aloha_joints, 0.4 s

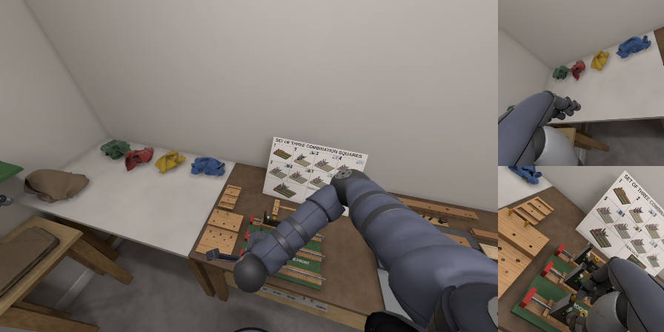R joints 68 22 -117 124 27 -108 141, 368 -97 125, 6 -3 -100, 87 -49 7, 10, tips 15 29 124, 15 64 125, 6 43 74, -10 41 65, -21 39 59. L joints 103 97 -68 133 91 -87 37, 371 372 478, 0 0 -100, -100 0 0, 96, tips 15 12 123, 21 -106 124, 4 -106 125, -13 -107 122, -28 -104 102. Torso joints 891. Base. Camera 131 -19 746, 72 -18 -68, -24 -97 0
[1.795, 1.689, -1.188, 2.321, 1.582, -1.511, 0.642, 1.00, 0.015, 0.012, 0.123, 0.021, -0.106, 0.124, 0.004, -0.106, 0.125, -0.013, -0.107, 0.122, -0.028, -0.104, 0.102, 1.184, 0.390, -2.040, 2.170, 0.465, -1.880, 2.462, 0.10, 0.015, 0.029, 0.124, 0.015, 0.064, 0.125, 0.006, 0.043, 0.074, -0.010, 0.041, 0.065, -0.021, 0.039, 0.059, 0.891, 0.000, 0.000, 0.000]

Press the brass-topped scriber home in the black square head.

[1.793, 1.682, -1.190, 2.315, 1.578, -1.510, 0.643, 1.00, 0.015, 0.012, 0.123, 0.021, -0.106, 0.124, 0.004, -0.106, 0.125, -0.013, -0.107, 0.122, -0.028, -0.104, 0.102, 1.176, 0.379, -2.064, 2.138, 0.456, -1.852, 2.472, 0.10, 0.015, 0.029, 0.124, 0.015, 0.063, 0.125, 0.006, 0.043, 0.074, -0.010, 0.040, 0.066, -0.021, 0.039, 0.059, 0.890, 0.000, 0.000, 0.000]
